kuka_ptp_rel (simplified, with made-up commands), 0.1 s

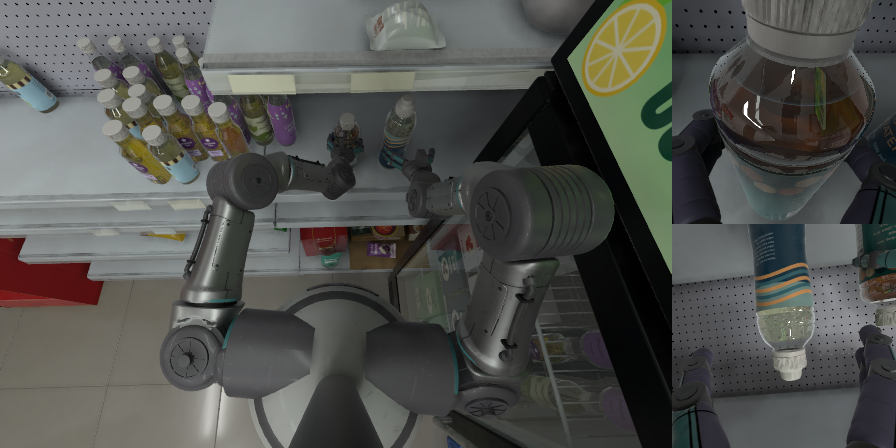R joints 149 -3 11 126 8 42 -95, 428 -121 178, 90 10 -42, -10 100 2, 83, tips 0 -50 96, 8 49 97, -8 49 97. L joints 106 0 40 82 24 53 40, 517 16 96, 94 -7 -35, -8 -100 0, 57, tips 0 35 96, 8 -34 97, -8 -34 97. Torso joints 518. Camera 38 4 683, 39 3 -92, 8 -100 0

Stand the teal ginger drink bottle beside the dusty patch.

L: GRIP(55.9)
L: SET_index({index_x 0.0, index_y -1.1, index_z 0.0})
L: SET_middle({middle_x 0.0, middle_y -1.0, middle_z 0.0})
